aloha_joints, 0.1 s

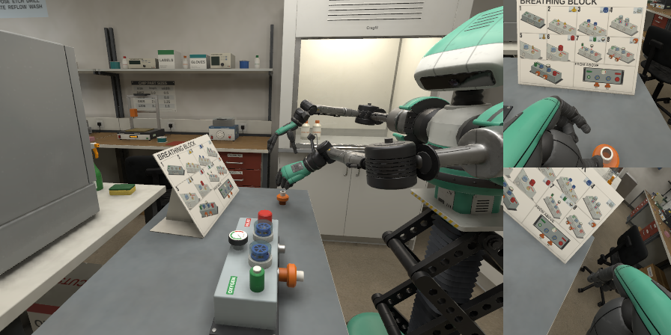R joints 99 74 -86 105 -107 65 -146, 544 -337 193, 0 0 -100, 100 0 0, 96, tips 15 -12 123, 21 106 124, 4 106 125, -13 107 122, -28 104 102. L joints 88 13 -96 95 33 -66 129, 533 -148 102, 19 -55 -81, -94 -33 1, 21, tips 16 -22 124, 15 -72 126, 6 -43 74, -10 -41 66, -22 -39 60. Torso joints 272. Base. Camera 562 799 438, 10 -95 -28, -99 -11 1
[1.532, 0.220, -1.684, 1.654, 0.583, -1.150, 2.246, 0.22, 0.016, -0.022, 0.124, 0.015, -0.072, 0.126, 0.006, -0.043, 0.074, -0.010, -0.041, 0.066, -0.022, -0.039, 0.060, 1.725, 1.296, -1.507, 1.833, -1.873, 1.134, -2.542, 1.00, 0.015, -0.012, 0.123, 0.021, 0.106, 0.124, 0.004, 0.106, 0.125, -0.013, 0.107, 0.122, -0.028, 0.104, 0.102, 0.272, 0.000, 0.000, 0.000]

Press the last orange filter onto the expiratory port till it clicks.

[1.533, 0.218, -1.682, 1.652, 0.585, -1.150, 2.244, 0.22, 0.016, -0.022, 0.124, 0.015, -0.072, 0.126, 0.006, -0.043, 0.073, -0.010, -0.041, 0.066, -0.021, -0.039, 0.060, 1.725, 1.296, -1.507, 1.833, -1.872, 1.134, -2.542, 1.00, 0.015, -0.012, 0.123, 0.021, 0.106, 0.124, 0.004, 0.106, 0.125, -0.013, 0.107, 0.122, -0.028, 0.104, 0.102, 0.272, 0.000, 0.000, 0.000]
